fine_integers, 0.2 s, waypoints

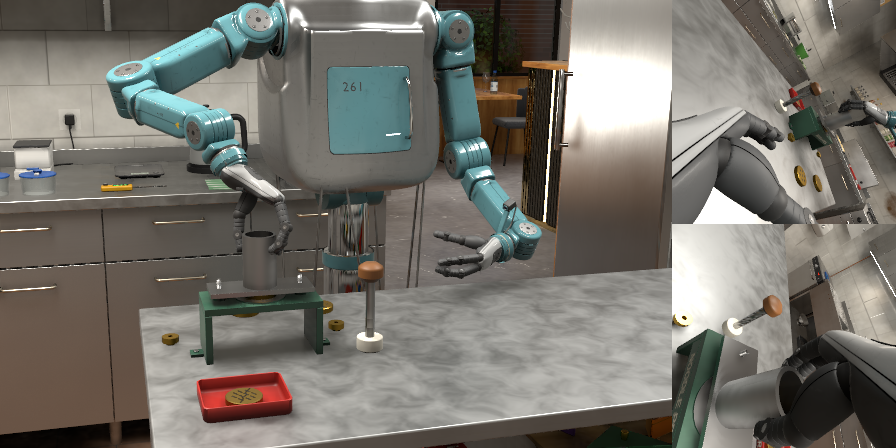R 484 -374 188, 25 -17 -95, 66 75 4, 49, tips 15 13 125, 22 79 126, 4 76 125. L 326 69 97, -37 -92 13, -87 39 31, 96, tips 15 12 123, 21 -106 124, 4 -106 125. Base. Camera 1804 -780 556, -90 37 -23, 38 92 1
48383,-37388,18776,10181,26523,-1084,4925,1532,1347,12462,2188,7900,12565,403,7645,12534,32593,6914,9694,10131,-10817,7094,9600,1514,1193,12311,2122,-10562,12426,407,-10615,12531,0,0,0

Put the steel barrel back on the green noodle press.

48319,-37367,18570,10182,26528,-1085,6125,1491,587,12458,2200,8708,12556,389,8449,12541,32574,6965,9691,10125,-10821,7096,9600,1513,1192,12311,2123,-10561,12426,407,-10614,12531,-6,-14,1
